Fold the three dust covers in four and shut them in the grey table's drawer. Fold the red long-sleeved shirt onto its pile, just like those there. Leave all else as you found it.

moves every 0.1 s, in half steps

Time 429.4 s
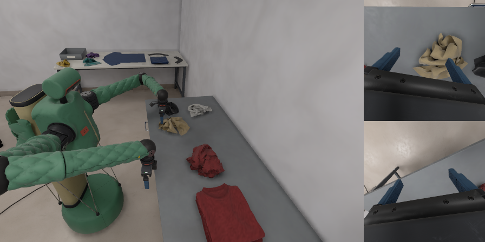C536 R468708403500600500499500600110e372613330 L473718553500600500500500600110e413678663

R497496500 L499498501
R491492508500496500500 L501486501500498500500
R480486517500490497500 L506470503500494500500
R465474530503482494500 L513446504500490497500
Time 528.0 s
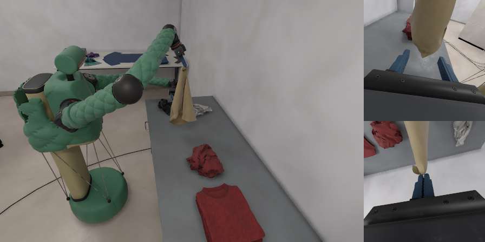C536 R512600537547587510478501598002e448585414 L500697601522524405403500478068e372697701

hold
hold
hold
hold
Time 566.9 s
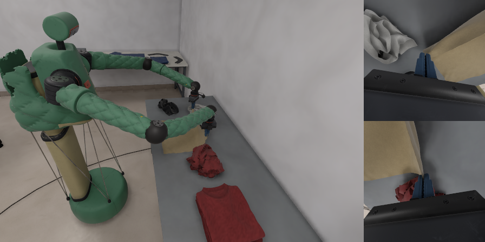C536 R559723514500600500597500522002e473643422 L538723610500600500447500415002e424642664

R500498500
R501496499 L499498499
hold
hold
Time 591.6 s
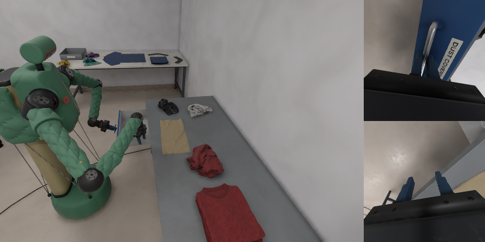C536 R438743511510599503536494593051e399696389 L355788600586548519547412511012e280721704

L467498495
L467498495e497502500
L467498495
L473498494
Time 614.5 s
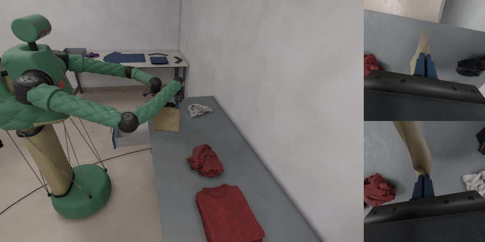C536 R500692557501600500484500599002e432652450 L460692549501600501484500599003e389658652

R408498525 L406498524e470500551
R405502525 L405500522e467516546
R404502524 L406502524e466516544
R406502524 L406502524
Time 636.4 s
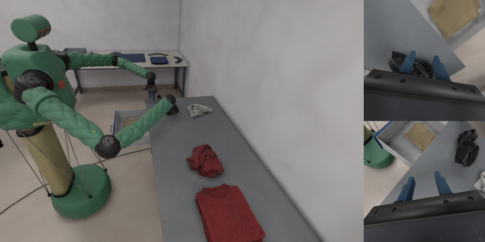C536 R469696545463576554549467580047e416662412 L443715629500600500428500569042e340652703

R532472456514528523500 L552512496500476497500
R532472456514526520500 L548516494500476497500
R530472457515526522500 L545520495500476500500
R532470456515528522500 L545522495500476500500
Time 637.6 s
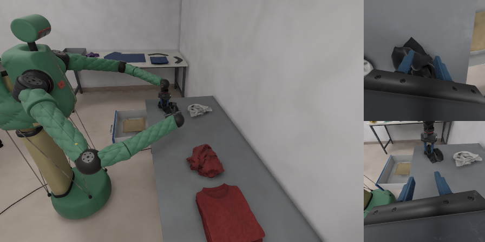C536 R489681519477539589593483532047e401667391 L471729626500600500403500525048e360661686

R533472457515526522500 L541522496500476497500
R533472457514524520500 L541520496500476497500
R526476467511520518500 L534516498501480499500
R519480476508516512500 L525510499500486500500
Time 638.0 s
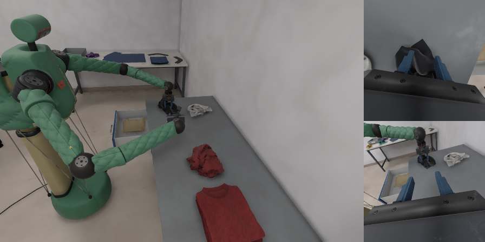C536 R497675509489526596599497512050e397668386 L481734625500600500400500507048e366664679

R508488488505510507500 L513506501
hold
hold
R497496503
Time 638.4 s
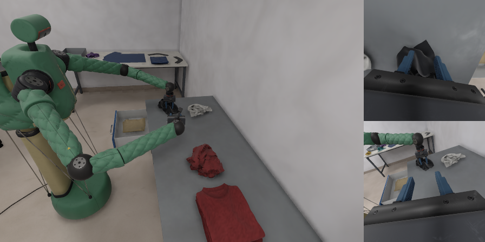C536 R499674507493524597600500507050e395668385 L483735625500600500400500504048e367665678

L497496500
hold
R497496503
L497496503
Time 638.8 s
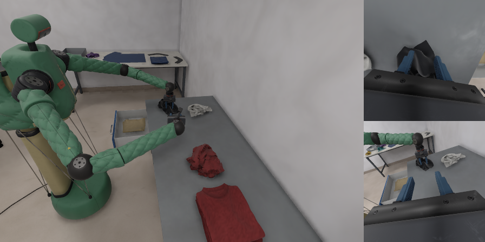C536 R499674508493524597600500507050e396668385 L483735625500600500400500504048e367665678

R496496504
hold
hold
hold
L497510500
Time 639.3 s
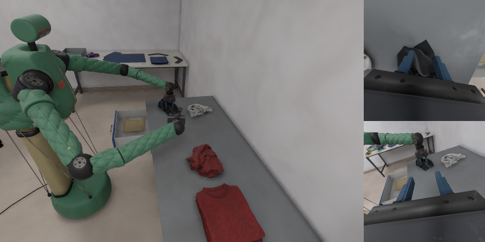C536 R499674508493524597600500507050e396668385 L483735626500600500400500504048e367665678

L497526500e516510479
L497546503
L497556503
L497550503
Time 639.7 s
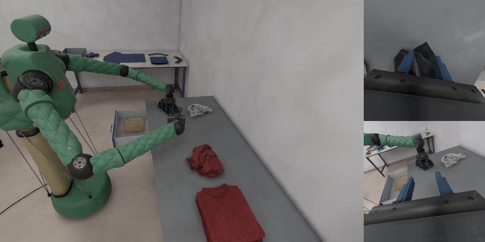C536 R499674508493524597600500507050e396668386 L483744626500600500400500504048e367668676

L497540500
L497530503
R497496500 L496532502
L499526501
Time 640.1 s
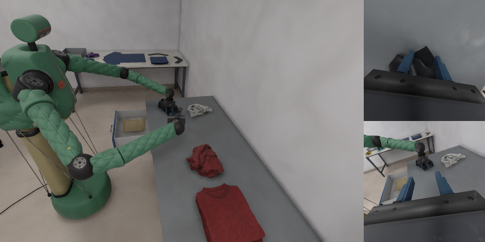C536 R499674508493524597600500507050e396668385 L483752626500600500400500504048e367672674

L499520501
L499510501
L497502500
hold
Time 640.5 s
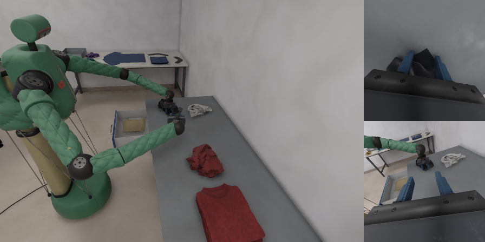C536 R499674508493524597600500507050e396668386 L483755626500600500400500504048e367673673

hold
L497500500500500500493
hold
hold
hold
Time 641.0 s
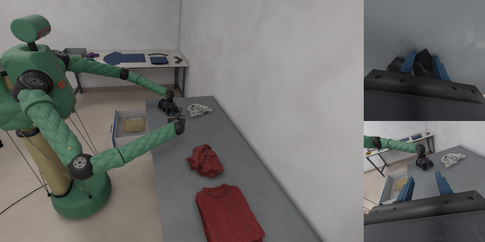C536 R499674508493524597600500507050e396668386 L483755626500600500400500504041e367673673

L497500500500500500492
hold
hold
hold
L499500501499500499490
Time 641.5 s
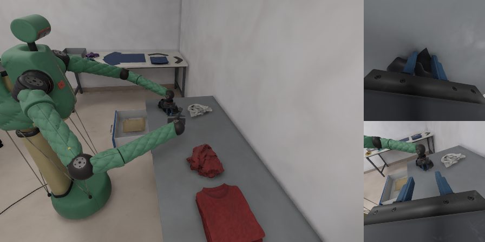C536 R499674508493524597600500507050e396668386 L483755626500600500400500504034e367673673

hold
L496500502
hold
L497500500500500500493
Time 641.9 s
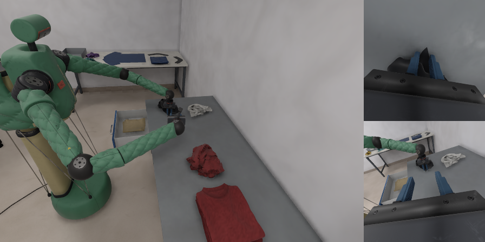C536 R499674508493524597600500507050e396668386 L483755626500600500400500504024e367673673

hold
L497500500500500500492
hold
hold
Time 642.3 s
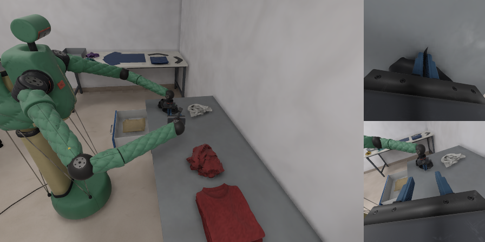C536 R499674508493524597600500507050e396668386 L483755626500600500400500504008e367673673

hold
L497500500500500500495
hold
hold
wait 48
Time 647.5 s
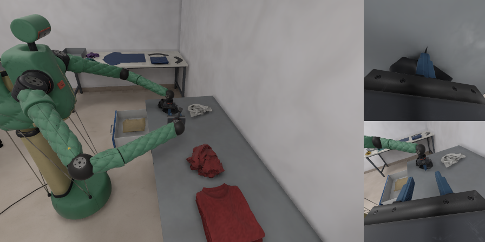C536 R499674508493524597600500507050e396668386 L483755626500600500400500504000e367673673

L499492499
L498482496e515494486
L500468492e516488488
L500458492e518484489
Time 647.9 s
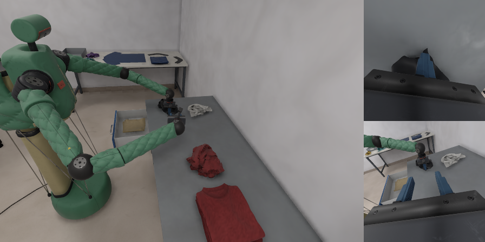C536 R499674508493524597600500507050e396668386 L483751624500600500400500504000e367671674

R496496502 L500462492
L497472495
L497484497
hold
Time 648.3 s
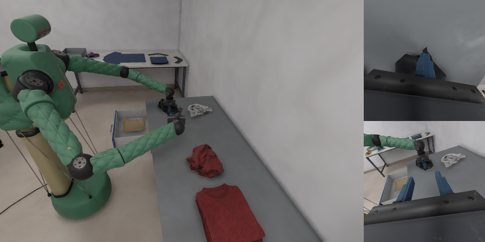C536 R499674508493524597600500507050e396668386 L483746623500600500400500504000e368669675

L499498501
hold
hold
hold
L495498509500488500540
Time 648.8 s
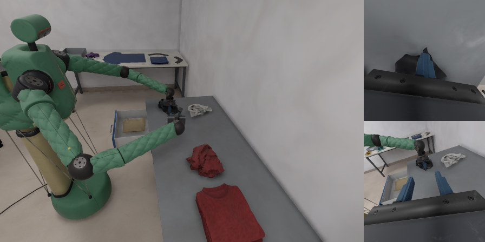C536 R499674508493524597600500507050e396668386 L483746623500600500400500504000e368669674

L492502515500476500540
L491510516500472500540
L495514512499476499540
L497514506499486499540
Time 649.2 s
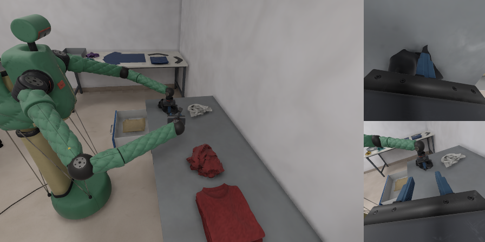C536 R499674508493524597600500507050e396668386 L482748626500600500401500488000e366671675

L497512503501494499540
L497516500501500499540
L497520500500500500521
L499524501
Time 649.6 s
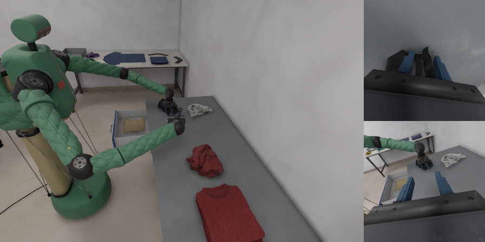C536 R499674508493524597600500507050e396668386 L482752626500600500401500485046e366673674

L499522501
L497514500
hold
hold
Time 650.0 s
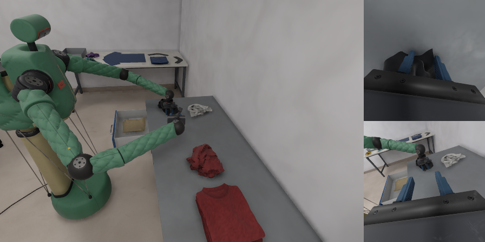C536 R499674508493524597600500507050e396668386 L483755626501600500401501485046e366674673

hold
L496506502500500500490
hold
hold
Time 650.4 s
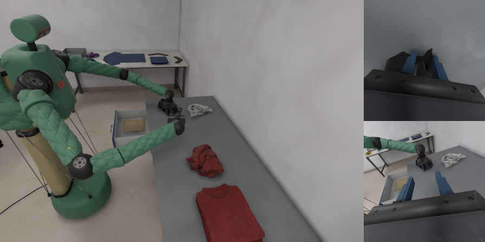C536 R499674508493524597600500507050e396668386 L483755626501600500401501485036e366674673

L496506499499500501497
hold
hold
L494506500500502500490
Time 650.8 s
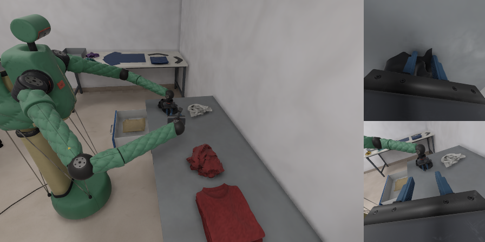C536 R499674508493524597600500507050e396668386 L483755626501600500401501485025e366674673

hold
L494506500499500501497
hold
L494506500499500501490
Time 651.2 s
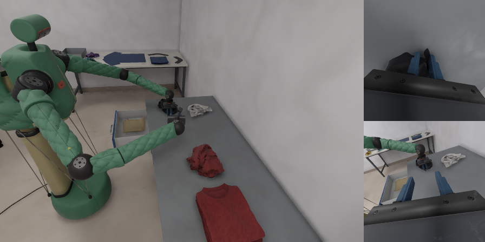C536 R499674508493524597600500507050e396668386 L483755626501600500401501485014e366674673

hold
hold
hold
L496506502500500500493
L496506502500500500493
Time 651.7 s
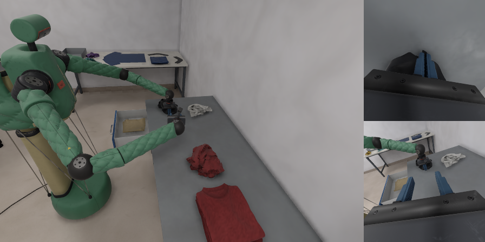C536 R499674508493524597600500507050e396668386 L483755626501600500401501485004e366674673

hold
hold
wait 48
L496490496
L498472490e516490488
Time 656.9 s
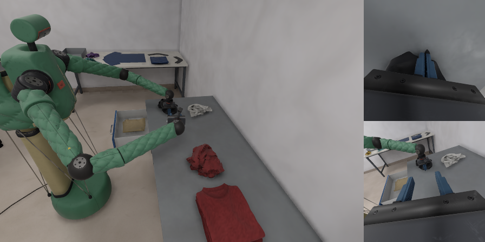C536 R499674508493524597600500507050e396668386 L482754625501600500401501485002e366674673

L502446483500500500495e523478489
Re512500513 L502426477e526472489
L503416473
L504420471
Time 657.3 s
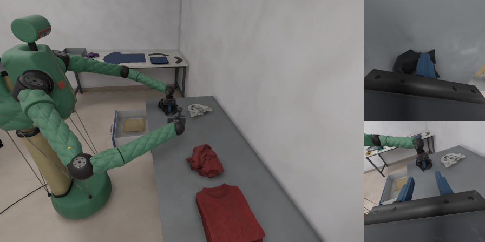C536 R499674508493524597600500507050e396667385 L483740621501600500401501485000e368668675

L504442477
L501474490
hold
hold
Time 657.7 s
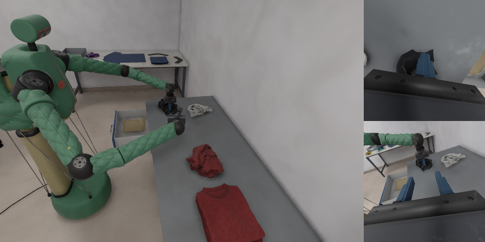C536 R499674508493524597600500507050e396667385 L484735618501600500401501485000e370666674

hold
L493494505500508500510
L489492506500516500500
L484490512500528500500
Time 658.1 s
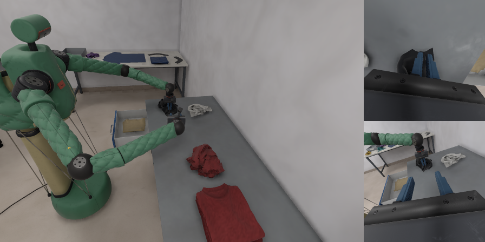C536 R499674508493524597600500507050e396667385 L483734619501600500400501493010e369666675

L483490517500534500505
L483490519500538500500
L481490515500540500507
L480490517500540500500
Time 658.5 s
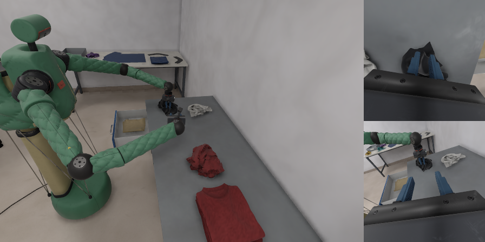C536 R499674508493524597600500507050e396667385 L480733622501600500402501520022e366664679

L481488518500538500506e500488506
L481488518500540500500
L481486515499538501506
L478490518499540501500
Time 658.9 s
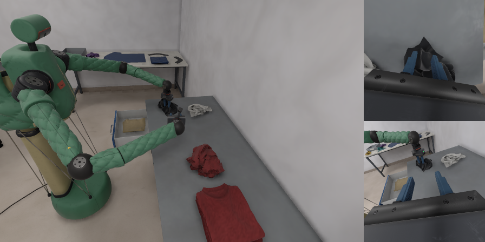C536 R499674508493524597600500507050e396667385 L476731626500600500411500546034e363661683

L480490517500540500506
L480490517500540500500
L481490518500538500504
L481494518500538500500
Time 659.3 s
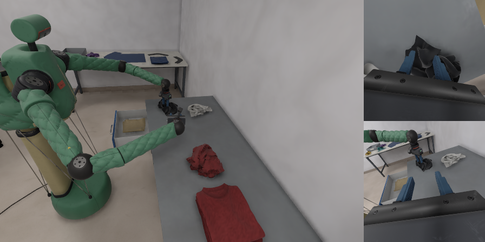C536 R499674508493524597600500507050e396667385 L473729629501600500427500569044e360660687

L481502518500540500500e501494501
L481510521500540500500
L483514522500538500500
L480522522500538500500
